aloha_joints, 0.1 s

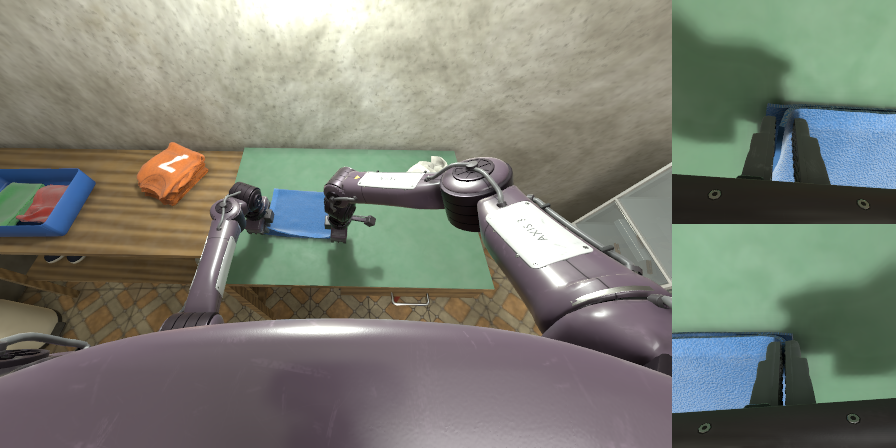R joints 69 2 -115 56 -54 -10 62, 509 -12 30, 11 -1 -99, -99 8 -11, 2. L joints 13 5 1 71 -23 -77 -75, 536 237 32, 11 -1 -99, 99 -9 11, 13. Torso joints 845. Base. Head 0 60. Camera 123 1 779, 50 0 -87, 0 -100 0
[0.234, 0.083, 0.018, 1.235, -0.397, -1.342, -1.300, 0.12, 1.202, 0.028, -2.009, 0.971, -0.948, -0.169, 1.081, 0.02, 0.845, 0.000, 0.000, 0.000, -0.001, 1.048]

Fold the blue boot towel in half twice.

[0.216, 0.080, 0.024, 1.258, -0.403, -1.349, -1.298, 0.27, 1.203, 0.035, -2.005, 0.994, -0.954, -0.181, 1.093, 0.27, 0.845, 0.000, 0.000, 0.000, 0.000, 1.047]
